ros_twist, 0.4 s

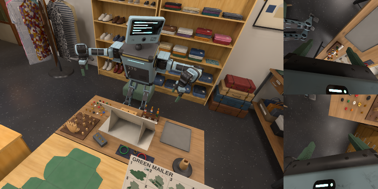R 434 -387 1056, 0 0 -100, 92 39 0, 110. L 364 447 1012, -3 -19 -98, 91 40 -10, 110. Base. Camera 1356 422 1703, -77 -21 -60, -33 94 10

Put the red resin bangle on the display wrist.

right_twist: {linear: {x: 0.000, y: 0.000, z: 0.000}, angular: {x: 0.00, y: 0.00, z: 0.00}}
right_gripper: {position: 0.110}
left_twist: {linear: {x: 0.042, y: -0.080, z: -0.004}, angular: {x: 0.09, y: -0.16, z: -0.82}}
left_gripper: {position: 0.110}
cmd_vel: {linear: {x: 0.000, y: 0.000}, angular: {z: 0.000}}
